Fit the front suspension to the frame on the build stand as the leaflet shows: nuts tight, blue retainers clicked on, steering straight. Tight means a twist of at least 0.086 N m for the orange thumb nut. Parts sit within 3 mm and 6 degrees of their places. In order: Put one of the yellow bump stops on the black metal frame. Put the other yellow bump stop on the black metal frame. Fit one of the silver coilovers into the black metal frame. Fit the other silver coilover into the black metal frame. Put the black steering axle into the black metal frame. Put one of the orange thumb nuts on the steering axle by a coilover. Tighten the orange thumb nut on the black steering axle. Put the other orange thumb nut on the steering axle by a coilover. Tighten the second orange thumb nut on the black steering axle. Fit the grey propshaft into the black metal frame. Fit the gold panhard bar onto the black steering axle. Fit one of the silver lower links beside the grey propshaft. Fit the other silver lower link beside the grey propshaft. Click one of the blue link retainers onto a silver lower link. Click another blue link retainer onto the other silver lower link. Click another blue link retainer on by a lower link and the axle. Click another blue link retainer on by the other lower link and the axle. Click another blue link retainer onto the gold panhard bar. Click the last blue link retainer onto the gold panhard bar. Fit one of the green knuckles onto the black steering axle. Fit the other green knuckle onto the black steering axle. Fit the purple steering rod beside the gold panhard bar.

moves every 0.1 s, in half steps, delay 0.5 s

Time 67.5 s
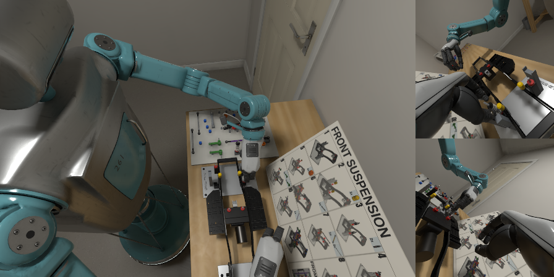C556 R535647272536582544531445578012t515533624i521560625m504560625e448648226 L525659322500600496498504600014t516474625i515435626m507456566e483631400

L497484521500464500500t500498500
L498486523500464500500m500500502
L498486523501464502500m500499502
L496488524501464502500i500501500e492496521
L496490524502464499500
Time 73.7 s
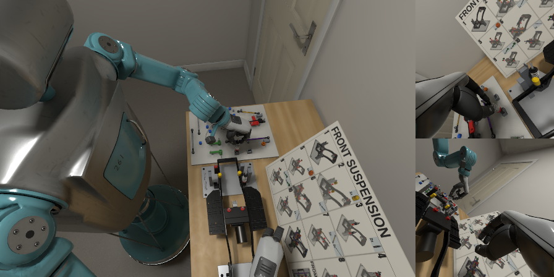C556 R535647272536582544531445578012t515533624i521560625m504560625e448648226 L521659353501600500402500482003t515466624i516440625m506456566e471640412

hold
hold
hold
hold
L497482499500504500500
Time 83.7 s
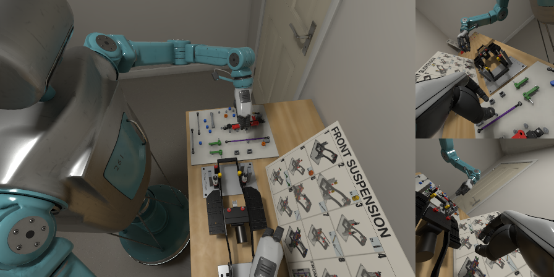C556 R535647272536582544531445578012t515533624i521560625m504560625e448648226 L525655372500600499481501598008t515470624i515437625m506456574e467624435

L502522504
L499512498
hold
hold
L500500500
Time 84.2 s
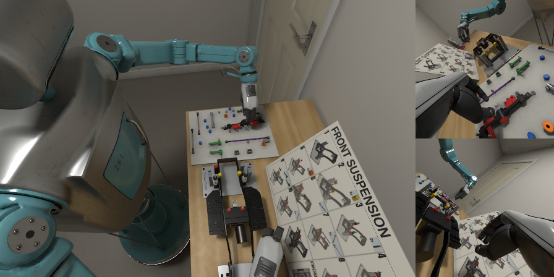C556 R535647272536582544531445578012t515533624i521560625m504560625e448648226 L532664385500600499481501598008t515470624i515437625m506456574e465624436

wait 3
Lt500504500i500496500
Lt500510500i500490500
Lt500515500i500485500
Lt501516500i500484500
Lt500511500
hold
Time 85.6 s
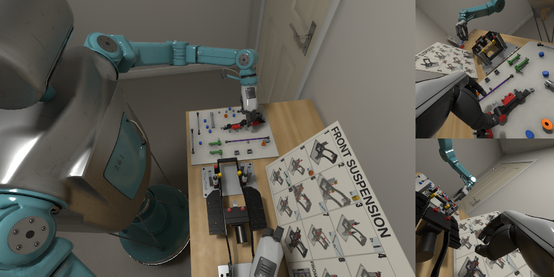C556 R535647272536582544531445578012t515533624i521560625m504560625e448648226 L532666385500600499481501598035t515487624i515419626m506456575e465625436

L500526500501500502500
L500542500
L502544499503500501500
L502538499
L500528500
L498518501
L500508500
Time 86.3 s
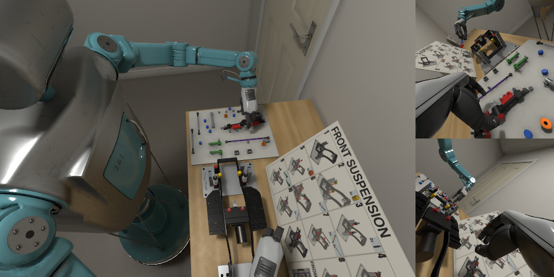C556 R535647272536582544531445578012t515533624i521560625m504560625e448648226 L532670385499600500481500598037t515489624i515418625m506456575e465626435

hold
hold
Lt500498500i500501500
Lt500494500i500505500
hold
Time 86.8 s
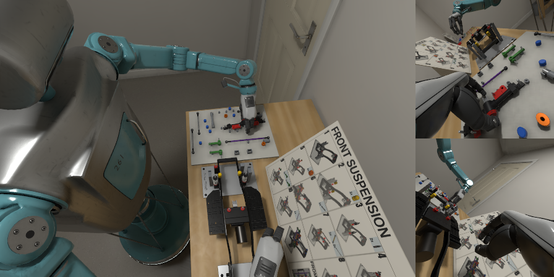C556 R535647272536582544531445578012t515533624i521560625m504560625e448648226 L532677385499600501481499598037t515489624i515418625m506456575e465629433

Li500505500
Lt500496500i500505500
Lt500501500i500505500
Lt500497500m500500499
Lt501492499i501508499m500500497
Lt501485498i501511498
Lt501486498i501511498m500500497
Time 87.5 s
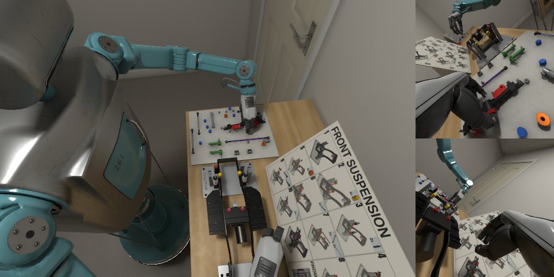C556 R535647272536582544531445578012t515533624i521560625m504560625e448648226 L532677385499600501481499598029t515484624i515423626m506456575e465629433

Lt501485498i501513498m500500497
Lm500500497
Lm500500497
Lm500500497
L500500500
L500492500i502514497m500500497
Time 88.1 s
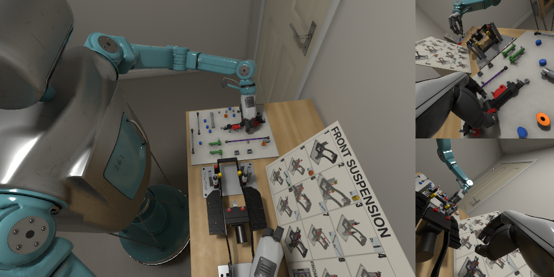C556 R535647272536582544531445578012t515533624i521560625m504560625e448648226 L532677385499600501481499598027t515482624i515425625m506456571e465629433

L500482500
L501470497m500500497
L498462490
L491454471500502500500
L484450448500504500500m500499499
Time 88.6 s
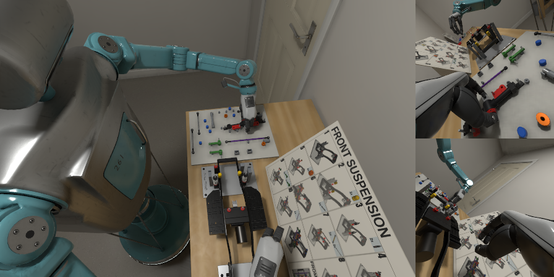C556 R535647272536582544531445578012t515533624i521560625m504560625e448648226 L532677385499600501481499598026t515482624i515425626m506456567e465629433

L478448424500504500500e518490491
L473450411500504500500
L470454404500504500500
L468458400500504500500
L470460399498504501500
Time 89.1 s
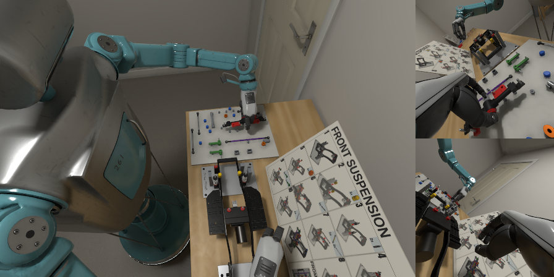C556 R535647272536582544531445578012t515533624i521560625m504560625e448648226 L531668381500600501482499598026t515482625i516426625m506456564e465627434

L470464399498504501500
L469468397500504500500
L469472397499504498500
L469480402497506499500
L472490413
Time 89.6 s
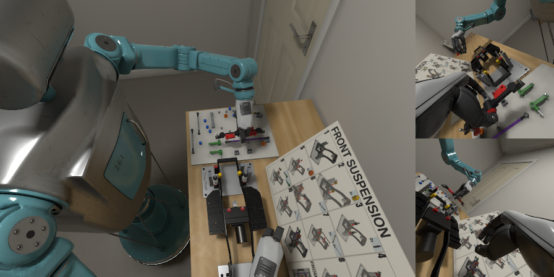C556 R535647272536582543531445578012t515533624i521560625m504560625e448648226 L523656357500600501485499599027t515482625i516426625m506455563e472626429

L479506432500504500500
L486518451
L493526477
L497524493
hold
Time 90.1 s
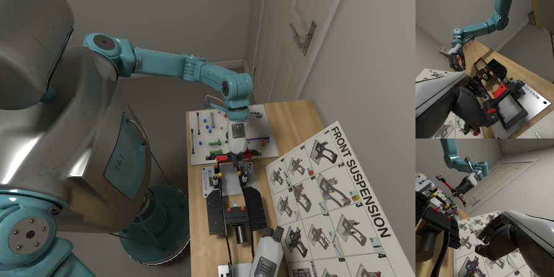C556 R535647272536582543531445578012t515533624i521560625m504560625e448648226 L515649331500600501490499599027t515482625i516426625m506455563e481626413

hold
L500500500
hold
hold
hold
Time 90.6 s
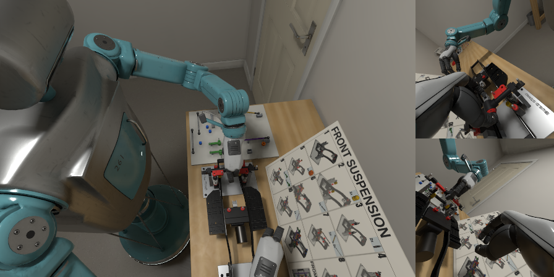C556 R535647272536582543531445578012t515533624i521560625m504560625e448648226 L512654322500600501491499600027t515482625i516426625m506455563e483629406

hold
L502502504497498499500
L503502505494496496500
hold
L501500502
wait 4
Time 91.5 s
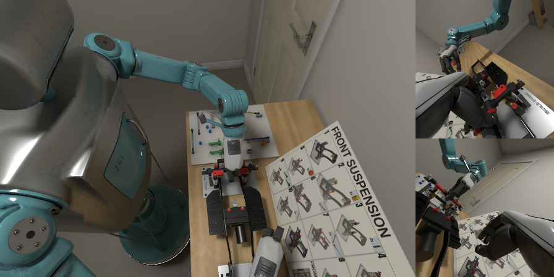C556 R535647272536582544531445578012t515533624i521560625m504560625e448648226 L513654323501600499490502599027t515482625i516426625m506455563e481630407

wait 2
L498502501
L497506499
L499510498
L500510500
L500510500
L500510500
L500510500
L500510500
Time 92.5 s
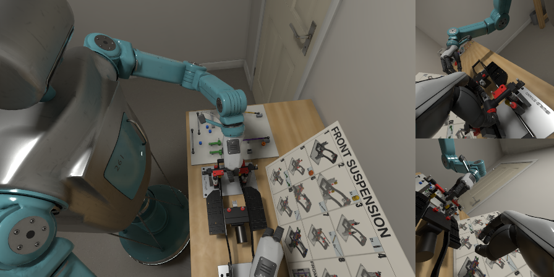C556 R535647272536582544531445578012t515533624i521560625m504560625e448648226 L513655323502600498489502599027t515482625i516426625m506455563e481630408

L500512500
L500510500498498501500
hold
L500500500502500499500i501512498
L500500500502502499500
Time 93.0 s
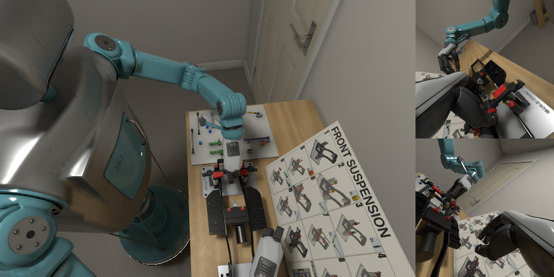C556 R535647272536582544531445578012t515533624i521560625m504560625e448648226 L512658323502600498489502599027t515482625i516426625m506455563e480632408

hold
L500500500
hold
hold
Lt501491499i500508499
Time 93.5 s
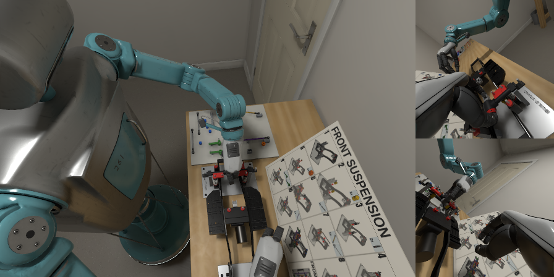C556 R535647272536582544531445578012t515533624i521560625m504560625e448648226 L512659323502600498489503599027t515482624i516426625m506455563e479632408

Lt500498500i500502500
Lt500501500i500499500
Lt500501500i500499500
Lt500502500i500498500
Lt500502500i500498500
Lt500505500i500495500m500501503
Lt500503500m500501507
Li500497500m500502507
Lm500501507
Lm500500505
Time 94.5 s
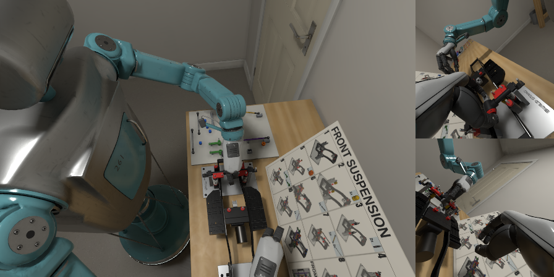C556 R535647272536582544531445578012t515533624i521560625m504560625e448648226 L512659323502600498489502599030t515484625i515423626m506455563e479632408

hold
L500498500
L500490500m500500501
L501478502
L500466509500498500500
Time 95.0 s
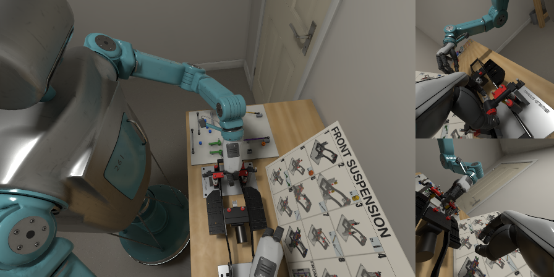C556 R535647272536582544531445578012t515533624i521560625m504560625e448648226 L512659323502600498489502599035t515488625i515419625m506457571e479632408

L499460522500494500500
L499464549501488502500
L500472575501484502500
L500484593501482502500
L499496602501482502500
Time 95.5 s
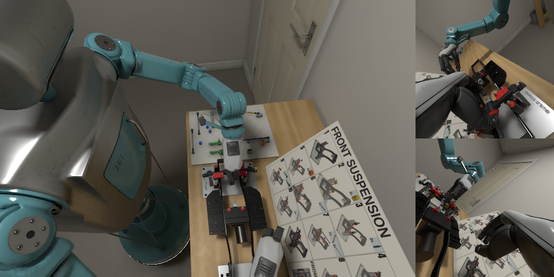C556 R535647272536582544531445578012t515533624i521560625m504560625e448648226 L513656323502600498489502599035t515488625i515419625m506457574e480631408

L498502605501482502500
L500506604503482501500
L500512604503482501500
L498516603501482502500
L498518603501482502500
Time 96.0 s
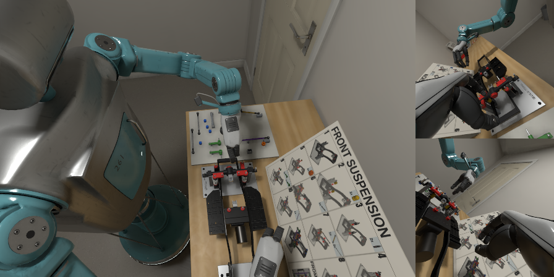C556 R535647272536582544531445578012t515533624i521560625m504560625e448648226 L513649340502600498476502597035t515488625i515419625m506457574e476628420

L499520602501482502500
L501524601501482502500
L500528598501482502500
L499532591503482501500
L498534576502484499500
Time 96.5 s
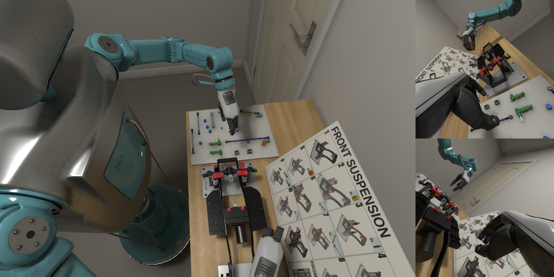C556 R535647272536582544531445578012t515533624i521560625m504560625e448648226 L512652368501600499461501592035t515488625i515419625m506457574e460624440

L500536555500488500500
L501538535501492502500
L501534517
L500524504500498500500
L500512500
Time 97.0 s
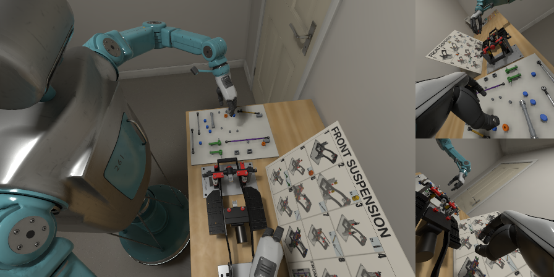C556 R535647272536582544531445578012t515533624i521560625m504560625e448648226 L512659393500600500446500584035t515488625i515419625m506457574e443615453

hold
hold
hold
hold
hold
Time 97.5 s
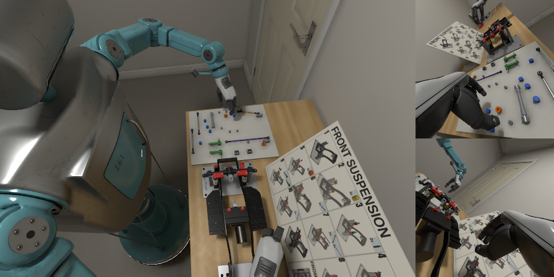C556 R535647272536582544531445578012t515533624i521560625m504560625e448648226 L512667400500600500442500581035t515488625i515419625m506457574e438614455

hold
Lt500496500i500504500
Lt500491500i500509500
Lt500488500i500512500
Lt500489500i500511500
Lt500496500i500506500
Lt500496500i500504500
Lt500497499i500504499
Lt500499500i500501500
Lt500498500
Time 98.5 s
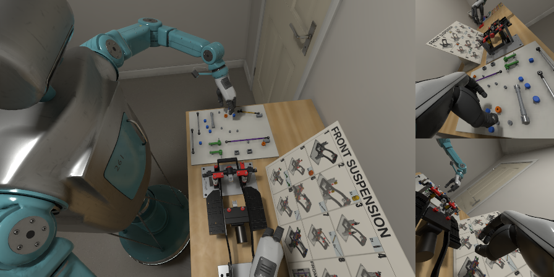C556 R535647272536582544531445578012t515533624i521560625m504560625e448648226 L512667400500600500442500581024t515481625i515427626m506457574e438614455

hold
L500506500t500499500
L500526500
L499542498
L499544498
L500538500
L500528500
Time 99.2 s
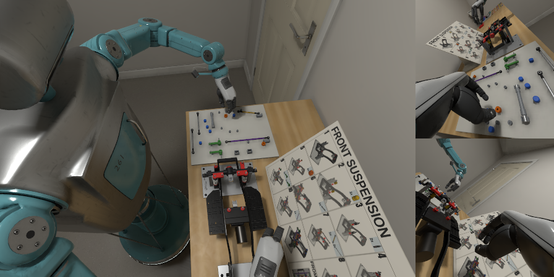C556 R535647272536582544531445578012t515533624i521560625m504560625e448648226 L512667400500600500442500581013t515473625i515433626m506457574e438614455

L498520501502500499500
hold
hold
L500502500
hold
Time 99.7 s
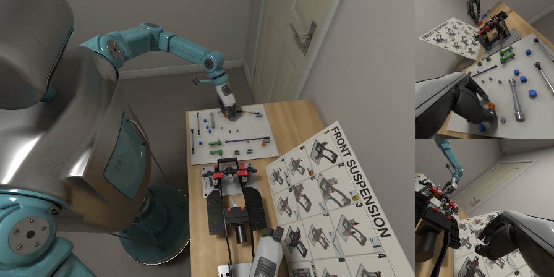C556 R535647272536582544531445578012t515533624i521560625m504560625e448648226 L512676399500600500442500581013t515473625i515433626m506457574e438618454

Lt500498500i500502500
Lt500495500i500505500
Lt500495500
Lt500495500i500506500
Lt500495500i501507500
Lt500495500i501507500
Lt500495500i501508500
Lt500497499i501506498
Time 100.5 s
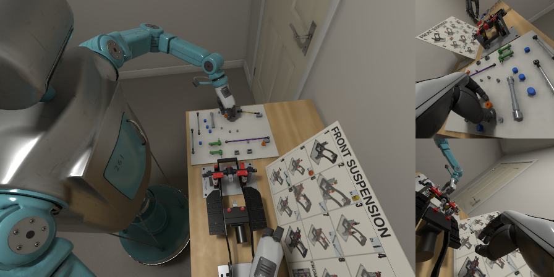C556 R535647272536582544531445578012t515533624i521560625m504560625e448648226 L512678399500600500442500581011t515471625i515434626m506457574e438619454

Lt500493497i501509496m500500498
Lt501492497i502510496m500500497
Lt501489497i502510497
Lm500500497
Lt501490497i501510497m500500497
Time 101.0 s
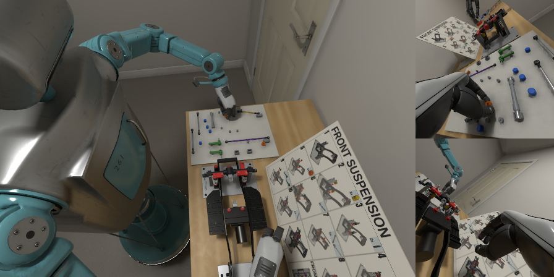C556 R535647272536582544531445578012t515533624i521560625m504560625e448648226 L512678399500600500442500581002t515466625i516440627m506457574e438619454

hold
Lm500500497
hold
L500498500m500500497
L501480497
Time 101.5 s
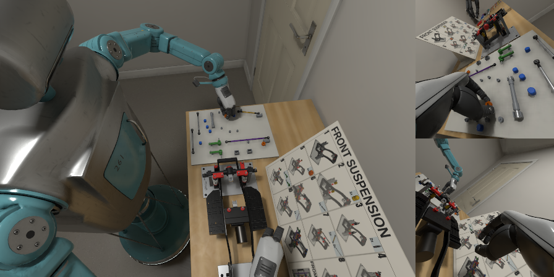C556 R535647272536582544531445578012t515533624i521560625m504560625e448648226 L512678400500600500442500581001t515465625i516441626m506457571e438619454

L503460488500504500500m500500497
L506450462500514500500
L510448436498522501500
L514448418498524501500m500499498
L518450407499526498500
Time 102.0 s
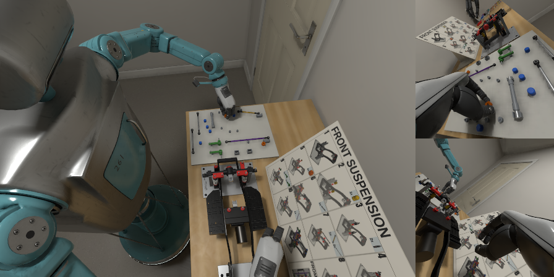C556 R535647272536582544531445578012t515533624i521560625m504560625e448648226 L512678399500600500442500581002t515465624i516441626m507456567e438619454

L518454401499528498500
L517458399498526501500
L518460398498526501500
L518462397497526499500
L517464395499526498500
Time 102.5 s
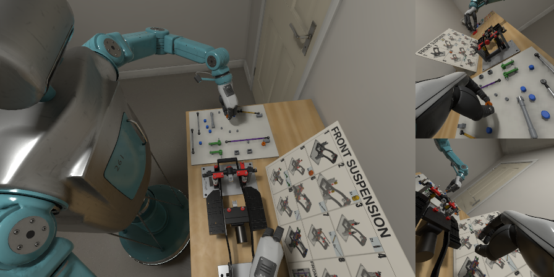C556 R535647272536582543531445578012t515533624i521560625m504560625e448648226 L514666387500600500453500588002t515465624i516441626m507456564e446621450

L518468397499526498500
L519470396497528499500
L519474396497528499500
L517480399498528501500
L514490412500526500500
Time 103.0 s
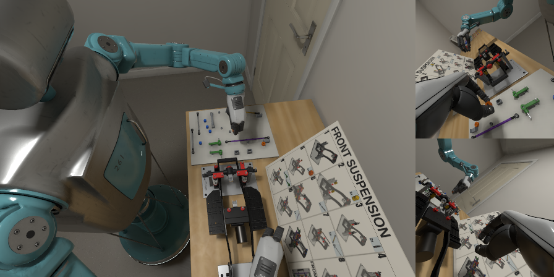C556 R535647272536582543531445578012t515533624i521560625m504560625e448648226 L519654361500600499476501597002t515465624i516441626m507455563e467627433

L511504430499522498500
L508518452499516498500
L504524476
L501522493
L500514500
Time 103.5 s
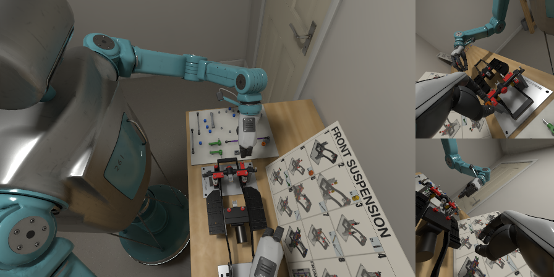C556 R535647272536582543531445578012t515533624i521560625m504560625e448648226 L523647333500600498501502600002t515465624i516441626m507455563e484624409

hold
hold
hold
hold
hold
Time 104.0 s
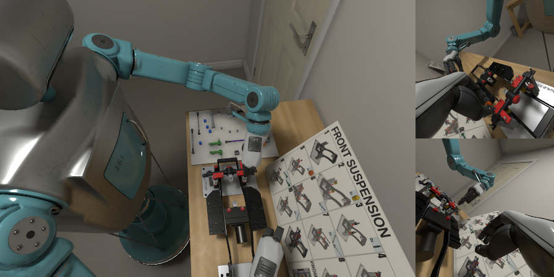C556 R535647272536582543531445578012t515533624i521560625m504560625e448648226 L525651322500600498513502599002t515465624i516441626m507455563e487624398

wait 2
L500504500499500498500
L500508500
L500510500
L500510500
L500512500
L500512500e500498504
hold
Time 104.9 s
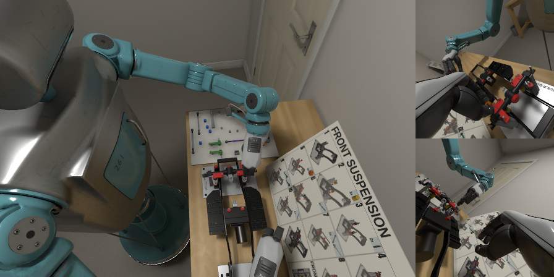C556 R535647272536582544531445578012t515533624i521560625m504560625e448648226 L525652322500600497513503599002t515465624i516441626m507455563e487624398

hold
hold
Lt501494498i501506498m500500501
Lt500503500i500497500m500500502
Lt500505500i500495500m500500503
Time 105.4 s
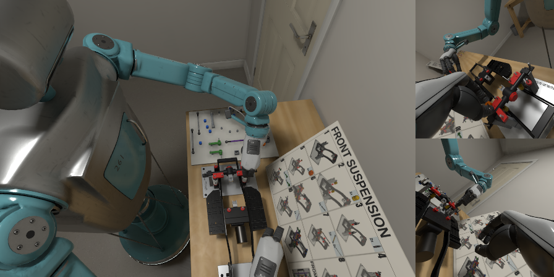C556 R535647272536582544531445578012t515533624i521560625m504560625e448648226 L525655322501600497513503599002t515465624i516442626m507455563e486625399

hold
Lt501502500i499497500m500500502
Lm500500502
hold
Lt501497500i501504500m500500502
Lt500492499i501509499
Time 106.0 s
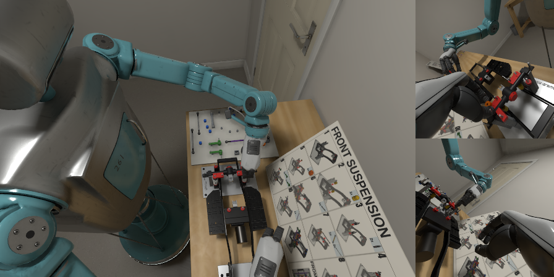C556 R535647272536582544531445578012t515533624i521560625m504560625e448648226 L525655322501600497513503599007t515469624i516439626m507455565e486625399

Lt501488498i502513498
Lt498489498i502511498
Li502510497m500500501
hold
Lt497490497i502510496
Lt497489497i503510497
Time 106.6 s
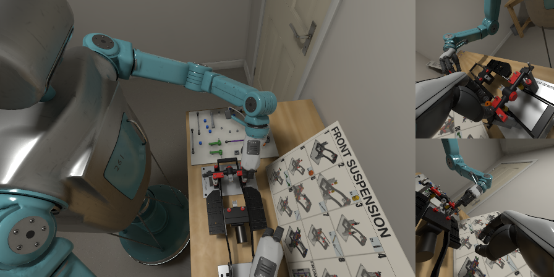C556 R535647272536582544531445578012t515533624i521560625m504560625e448648226 L525655322501600497513503599004t516466624i516441626m507455568e486625399

Lt498488497i504511497
Lt498487497
Lt499487498i502511497
Li501511497
Lt497497500i503502500
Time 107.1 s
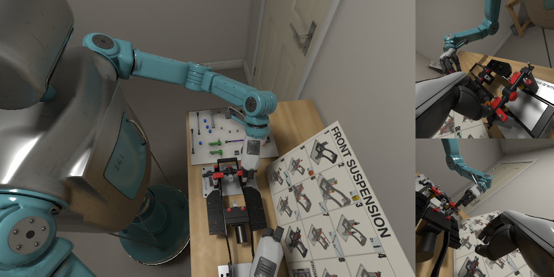C556 R535647272536582544531445578012t515533624i521560625m504560625e448648226 L525655322501600497513503599002t514466625i517442626m507455569e486625399

Lt496499500i504499500
Lt495501500i504497500
Lt498502499i501496500
Lt504505499i496494500
Lt510506500i491494500
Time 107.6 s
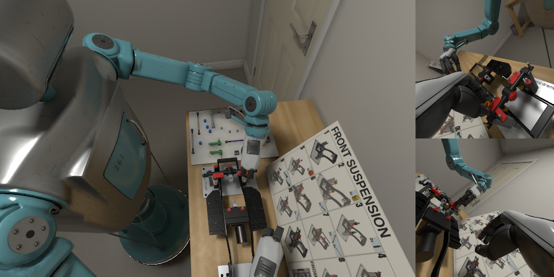C556 R535647272536582544531445578012t515533624i521560625m504560625e448648226 L525655322501600497513503599000t507463625i523445626m507455569e486625399

Lt512505500i489495500
Lt509501500i492499500
Lt505495499i497505499
Lt502489498i501511498
Lt501488497i502513497
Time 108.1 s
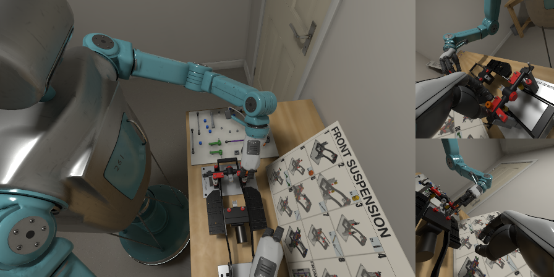C556 R535647272536582544531445578012t515533624i521560625m504560625e448648226 L525655322501600497513503599003t505466625i524440626m507455569e486625399

Lt498490497
Lt498490497
Lt498489497i503510497
Lt498489498m500500501
Lt498488498i504511497
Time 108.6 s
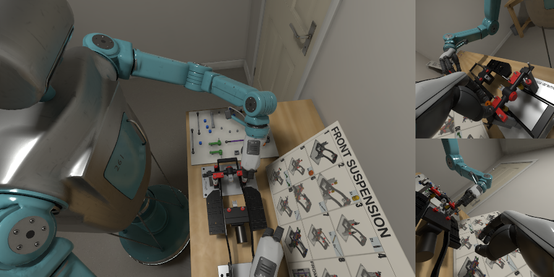C556 R535647272536582544531445578012t515533624i521560625m504560625e448648226 L525655322501600497513503599003t516466625i516441626m507455569e486625399

Lt498488498i503511497
Lt499487497i503512497
Lt500487497
Li500511497
Lt496498500i503500500
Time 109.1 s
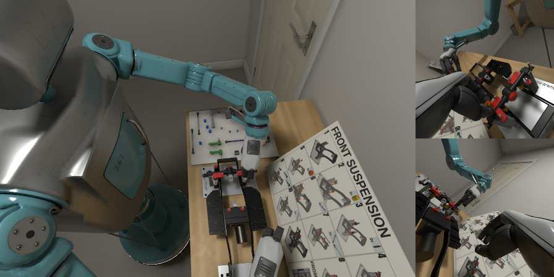C556 R535647272536582544531445578012t515533624i521560625m504560625e448648226 L525655322501600497513503599002t513466625i518442626m507455570e486625399

Lt495500500i505498500
Lt496501500i503496500
Lt501504499i499494499
Lt508506500i493493500
Lt512506500i489494500
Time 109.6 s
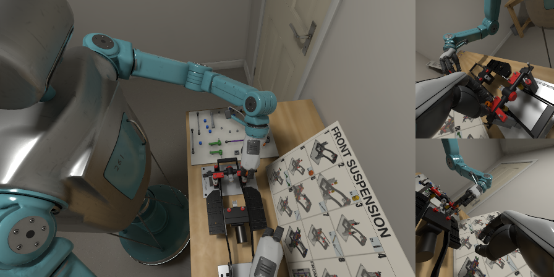C556 R535647272536582544531445578012t515533624i521560625m504560625e448648226 L525655322501600497513503599000t507463625i524446626m507455570e486625399

Lt511503499i491498500
Lt506497499i495503499
Lt502491498i499509498
Lt501488498i501512498
Lt498490498i501511498
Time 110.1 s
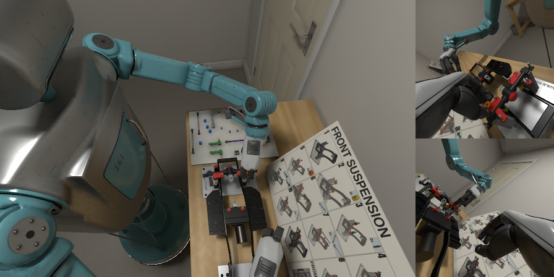C556 R535647272536582544531445578012t515533624i521560625m504560625e448648226 L525655322501600497513503599006t508467625i523439626m507455570e486625399

Lt498490498
Li503510497
Lt498489497i503510497
Li504510497
Lt497488497i503510497
